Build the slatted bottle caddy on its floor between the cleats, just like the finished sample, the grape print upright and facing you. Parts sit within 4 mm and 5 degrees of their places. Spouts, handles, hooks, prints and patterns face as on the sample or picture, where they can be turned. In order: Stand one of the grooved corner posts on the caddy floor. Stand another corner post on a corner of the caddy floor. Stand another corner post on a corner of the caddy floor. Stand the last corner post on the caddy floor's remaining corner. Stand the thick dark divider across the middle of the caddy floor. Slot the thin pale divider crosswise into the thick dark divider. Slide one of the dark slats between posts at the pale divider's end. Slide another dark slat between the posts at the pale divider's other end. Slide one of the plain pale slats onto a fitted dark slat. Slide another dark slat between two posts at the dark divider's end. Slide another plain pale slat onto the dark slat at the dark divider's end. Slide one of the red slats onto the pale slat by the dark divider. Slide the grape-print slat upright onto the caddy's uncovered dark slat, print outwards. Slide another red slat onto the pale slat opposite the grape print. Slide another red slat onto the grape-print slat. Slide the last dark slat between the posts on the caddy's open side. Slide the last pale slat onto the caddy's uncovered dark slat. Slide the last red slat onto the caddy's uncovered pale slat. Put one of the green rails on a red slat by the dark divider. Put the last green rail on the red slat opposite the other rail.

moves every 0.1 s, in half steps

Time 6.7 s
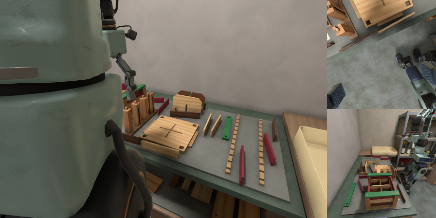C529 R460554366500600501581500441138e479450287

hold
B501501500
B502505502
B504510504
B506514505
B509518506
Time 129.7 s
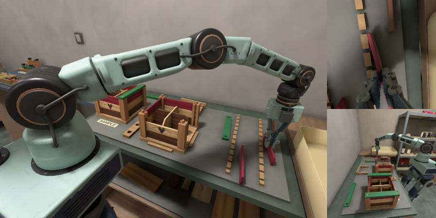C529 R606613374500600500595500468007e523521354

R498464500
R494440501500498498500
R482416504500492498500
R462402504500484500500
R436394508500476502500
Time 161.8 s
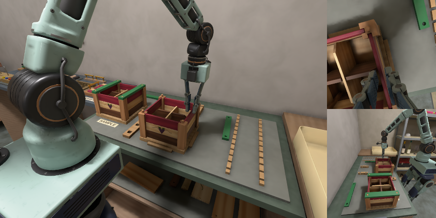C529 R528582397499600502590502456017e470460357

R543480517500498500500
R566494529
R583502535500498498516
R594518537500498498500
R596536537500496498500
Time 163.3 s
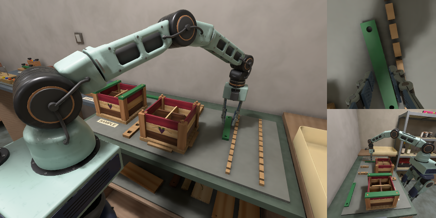C529 R579612416500600500592500460033e508511376

hold
hold
R500504500
R500508500
R500516500
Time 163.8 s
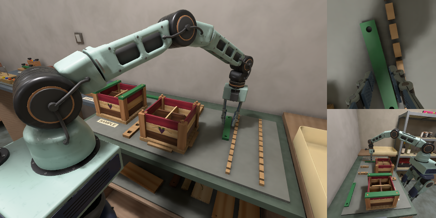C529 R579613417500600501592500460033e508511376

R498520500500500498500
R500518500
R500514502
R500510500
R500506500
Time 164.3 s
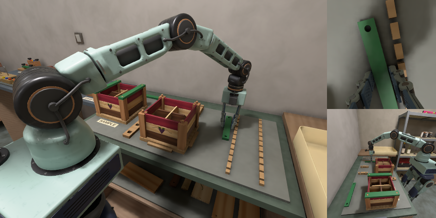C529 R579618417501600500592499460033e508513376

hold
hold
R500500500500500500492
hold
hold
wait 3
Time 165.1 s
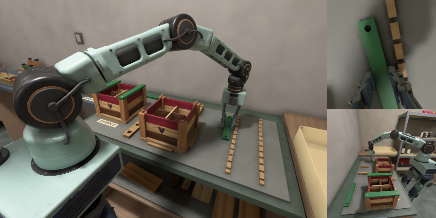C529 R579618417501600500592499460029e508513376

hold
hold
R500494500500500500495
R498486500
R489464496
R476442491
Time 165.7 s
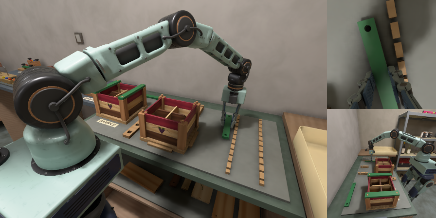C529 R578614416501600501592499460028e507509376

R453416481
R433400473498502500500e438386487
R415392465498504502500e422380480
R404394461498504502500e415384467
R399404460
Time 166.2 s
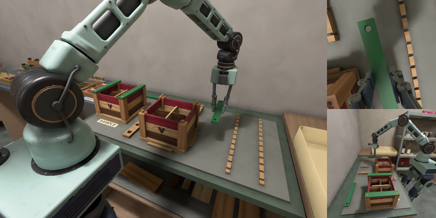C529 R559588409502600501591498458028e489478370

R399418460498504502500
R399440460
R404464461
R419490466497502503500
R435506473498504502500
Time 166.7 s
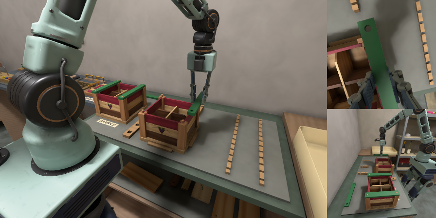C529 R533575399502600501590498456028e469459357

R460516484
R480518492
hold
R500504500498500500500
hold
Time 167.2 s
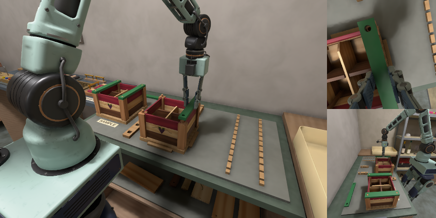C529 R527578397501600500590499455028e466458356

R500500500
hold
R500504500
R500508500
R500510500
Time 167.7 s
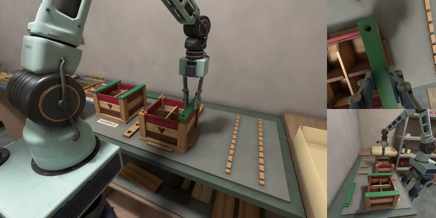C529 R527579397501600500590499455028e467458356

R500508500
R500508500
R500510500
R500512500
R500514500
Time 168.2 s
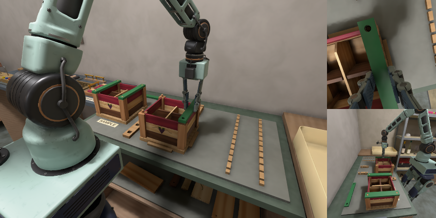C529 R527581397502600500590499455028e468459357

R500518500
R500518500500500502500
R500518500
R500516500
hold
hold
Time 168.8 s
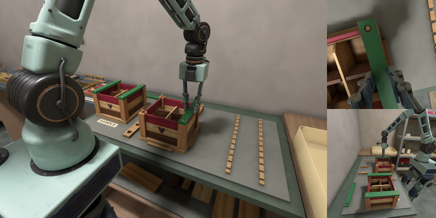C529 R527583397501600501590499456028e469460358

R498510500500500500500
R498504500500500500511
R500502500
hold
hold
R500498500
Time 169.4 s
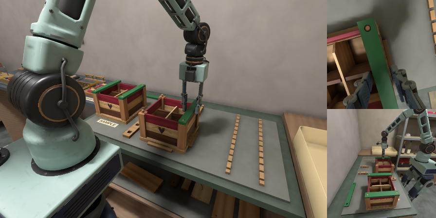C529 R527583397501600501590499456039e469460358

R500490500
R498480500
R495468507500502500500
R492462518502506500500
R482472541502516502500
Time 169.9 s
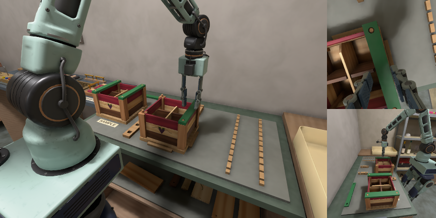C529 R526577398501600501589499454039e466458356

R470488562503524503500
R461498584505532505500
R455500596508536507500
R452500600508538507500
R452500602508540507500
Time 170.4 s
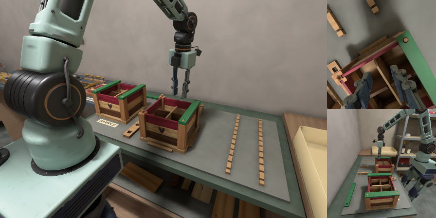C529 R516575421498600506571506430039e463461364

R452500602506540509500
R452500600506538509500
R452500600506538509500
R452500600508540509500
R452500598506538509500
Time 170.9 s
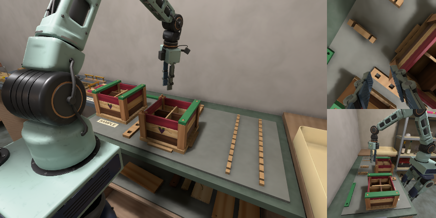C529 R503575448493599513539515409039e460468376

R452500600506538509500
R452500602506540511500
R454502600504538511500
R454514600504538511500
R452534602505538513500
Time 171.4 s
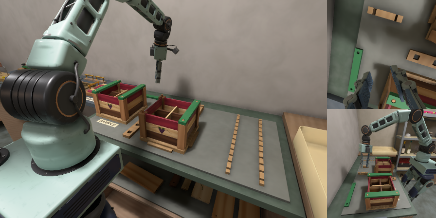C529 R489576476489598519503520402039e456480390

R452560602505538513500
R454584600505538513500
R455600598505538513500
R459606593505536513500
R465596577504528509500
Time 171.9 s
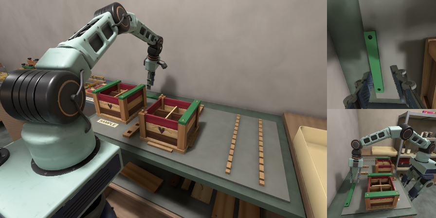C529 R476599503485595526467520408039e455508406

R477576554504520507500
R488548531503512505500
R499524513
hold
R502500502
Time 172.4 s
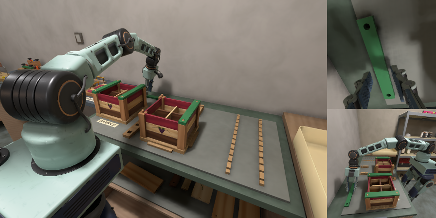C529 R473610510484594528457519412039e457523410

R502500502502500500500
hold
hold
R500504502498500500500
R503510503
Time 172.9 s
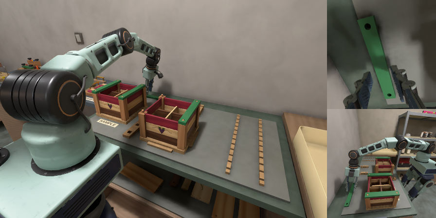C529 R473610511483594529457519412039e457524410

R505520503498500500500
R503524503
R501522504
R501518504
R502512502
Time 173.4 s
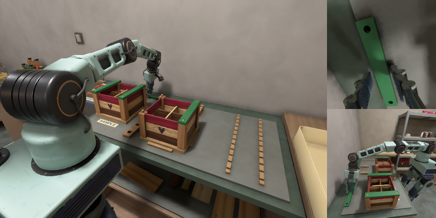C529 R473616512483595528457518412039e459532410

R502506502500500500487
hold
R500502500
hold
hold
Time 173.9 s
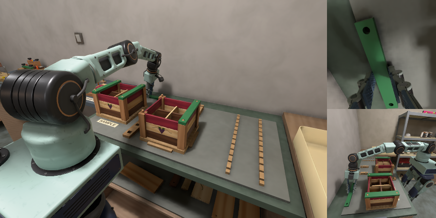C529 R474617512483595528457518412029e459533410

R498496500
R498486500500500500495
R500462500
R501436496
R503412483498494498500
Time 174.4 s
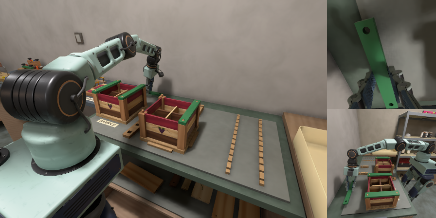C529 R474607511483595528457518412029e458527410

R503398469497484497500
R510392443497472495500e482386473
R513392415495462495500
R515398399494454493500
R518410392492448493500
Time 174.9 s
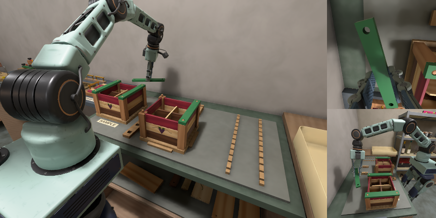C529 R477578491481596520489518402029e455495401

R517434390493446495500
R517460388493446497500
R517482388494446499500
R519494390494446499500
R520502391494446501500
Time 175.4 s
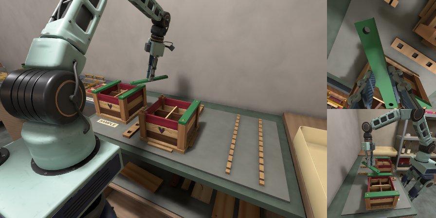C529 R482570461478597505538514409029e456475386

R519502390494446501500
R519502390495446503500
R519502390495446505500
R518502392495448507500
R517504396496450509500
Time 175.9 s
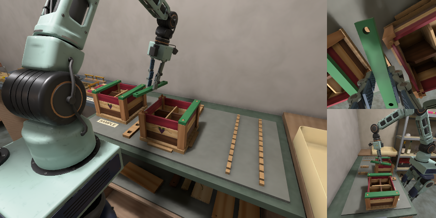C529 R486571431475596491577514438029e460465373

R516516411498456509500
R514528432497466507500
R509528457497480505500
R502522481498490502500
R501514494
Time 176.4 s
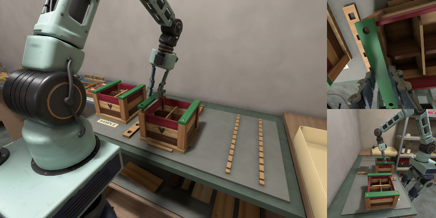C529 R488577418473595484588518456029e463464370

hold
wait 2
R502502500
R502506500502502502500
R502510500
R500508500500500500500
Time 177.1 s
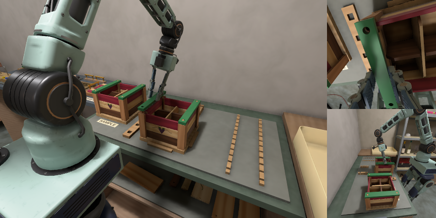C529 R489578418472595485588518456029e463464370

R498508500
R498510502497500495500
R498512502493500487500
R497512503492500481500
R496514501492500483500
